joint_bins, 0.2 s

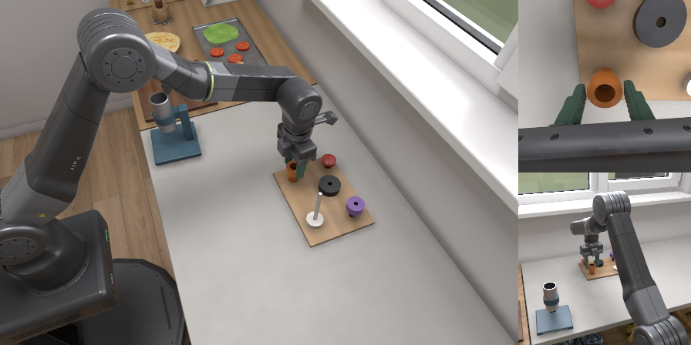R joints -6 53 60 0 67 1, 691 5 63, 0 0 -100, 10 -99 0, 47. Torso joints 391. Base. Camera 413 -505 792, 20 57 -79, 93 -36 -2

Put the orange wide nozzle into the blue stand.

128 128 128 128 128 128 71 128 128 128 128
